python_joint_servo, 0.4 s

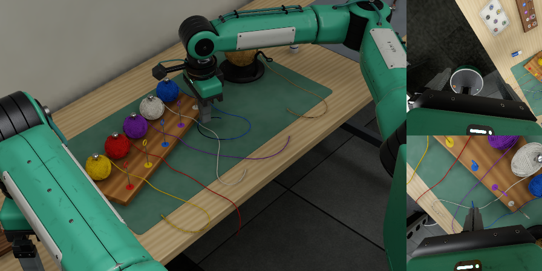R joints 121 89 -115 107 92 -97 -7, 453 -560 883, -1 0 -100, 42 -91 0, 1. L joints 122 5 -103 59 -58 98 -127, 649 -17 1111, 0 0 -100, 0 -100 0, 110. Torso joints 488. Camera 395 514 1763, 4 -75 -66, -100 -1 -5
right.servo_j([2.116, 1.558, -2.000, 1.865, 1.612, -1.686, -0.123])
right.gripper.move(0.001)
left.servo_j([2.133, 0.088, -1.803, 1.033, -1.004, 1.714, -2.220])
left.gripper.move(0.110)
torso.move(0.488)

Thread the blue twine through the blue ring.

right.servo_j([2.120, 1.475, -1.996, 1.792, 1.644, -1.683, 0.514])
right.gripper.move(0.003)
